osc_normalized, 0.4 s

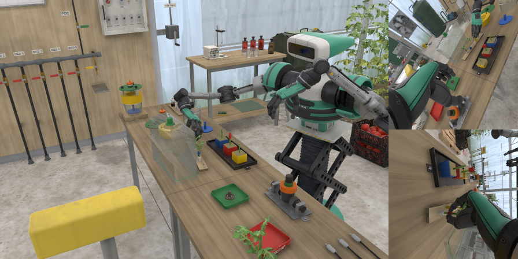R 591 -326 59, 50 17 -85, -33 94 -1, 22, tips 21 39 123, 22 59 125, 4 93 125, -12 94 122, -27 92 108. L 496 141 279, 7 -1 -100, -64 76 -5, 58, tips 15 -10 124, 21 -83 126, 4 -83 126, -12 -84 122, -28 -85 109. Base. Camera 1436 803 743, -56 -72 -42, -78 63 -5

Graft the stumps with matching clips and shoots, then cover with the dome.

[0.000, 0.000, 0.000, 0.000, 0.000, 0.000, 0.85, 0.006, 0.013, -0.008, 0.003, -0.004, -0.002, 0.000, 0.000, 0.000, 0.000, 0.000, 0.000, 0.000, 0.000, 0.000, 0.000, 0.000, 0.000, 0.000, 0.000, 0.000, -0.20, 0.000, 0.000, 0.000, 0.000, 0.000, 0.000, 0.000, 0.000, 0.000, 0.000, 0.000, 0.000, 0.000, 0.000, 0.000, 0.000, 0.000, 0.000]
